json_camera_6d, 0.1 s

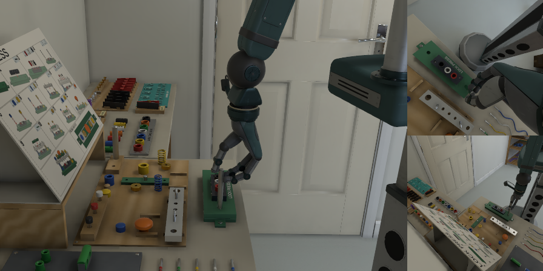R 42 80 1018, -62 73 26, 78 57 26, 15, tips 15 30 124, 24 59 126, 6 60 125. Base. Camera 558, 3 -93 -37
{"arm": {"position": [0.042, 0.080, 1.018], "rotation": [-0.045, -0.371, 0.928, 0.780, 0.568, 0.265], "gripper": 0.015, "thumb": [0.015, 0.030, 0.124], "index": [0.024, 0.059, 0.126], "middle": [0.006, 0.060, 0.125]}, "base": [0.000, 0.000, 0.000]}

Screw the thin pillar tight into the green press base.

{"arm": {"position": [0.042, 0.080, 1.017], "rotation": [-0.044, -0.370, 0.928, 0.779, 0.568, 0.264], "gripper": 0.012, "thumb": [0.015, 0.030, 0.124], "index": [0.024, 0.059, 0.125], "middle": [0.006, 0.055, 0.125]}, "base": [0.000, 0.000, 0.000]}
